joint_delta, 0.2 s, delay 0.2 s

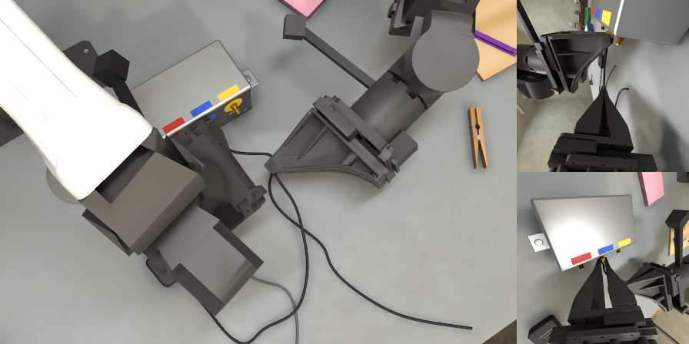R joints 15 6 126 54 54 10, 232 -144 47, -22 55 -81, 1 83 56, 8. L joints 43 29 135 -54 54 75, 297 -104 46, 16 -95 -27, 2 27 -96, 0. Camera 459 -214 647, -26 14 -96, 54 84 -2

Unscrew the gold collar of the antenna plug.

R401577542487291300492
